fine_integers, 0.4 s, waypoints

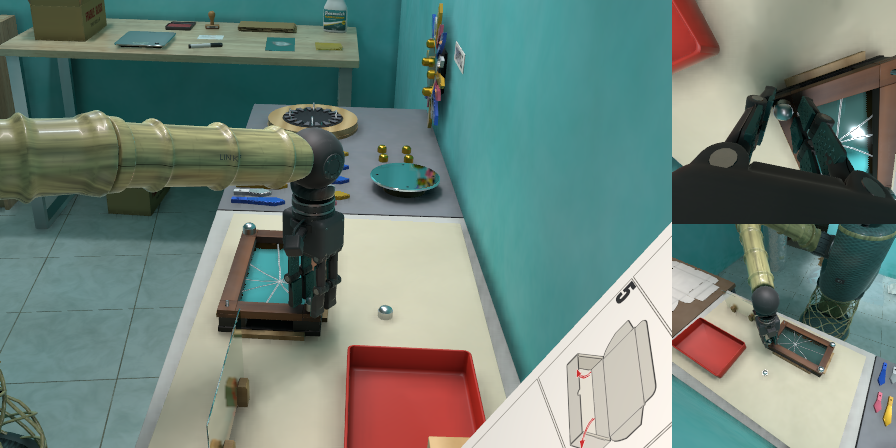R 830 -134 82, 1 0 -100, -80 60 -1, 32. Base. Camera 866 -1093 694, 0 89 -45, 100 2 3
83010,-13395,8181,-13953,28055,-57,3165,0,0,0

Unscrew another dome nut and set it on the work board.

83053,-13420,8212,-560,31351,21,3166,-2,2,1
